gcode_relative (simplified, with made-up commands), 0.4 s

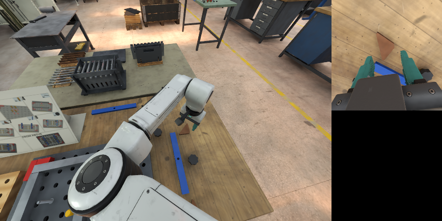R 744 15 52, 0 0 -100, -75 -67 0, 55. Base. Head -12 55. Camera 513 180 543, 56 -12 -82, -21 -98 0

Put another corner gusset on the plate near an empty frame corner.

G91 G1 X-0.1 Y0.0 Z-22.5 A0.0 B0.0 C-0.5 S55.4
